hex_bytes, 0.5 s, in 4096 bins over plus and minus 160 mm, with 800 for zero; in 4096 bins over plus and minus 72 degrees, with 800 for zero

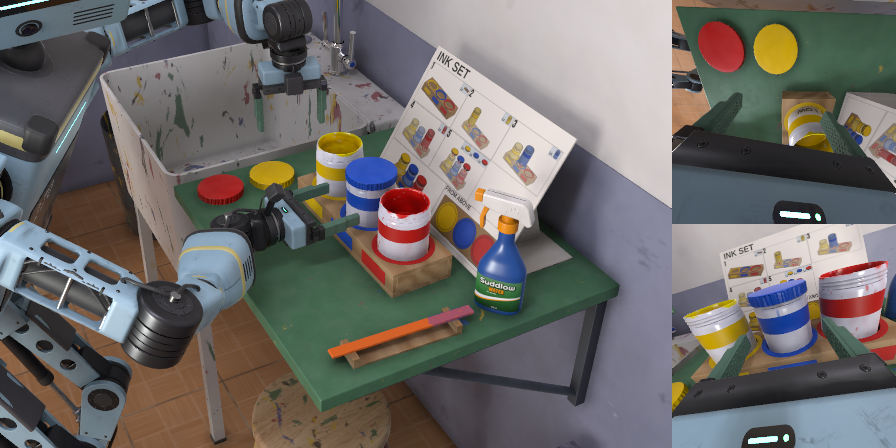R 0 907 1334, 87 0 49, 49 2 -87, 101. L -91 839 1526, 0 100 1, 96 0 28, 110. Base. Camera 1854, 0 58 81, 100 0 0

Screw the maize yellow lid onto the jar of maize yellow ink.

80080080080080080015BA666DCC3D80C7FA2EC00D800800800
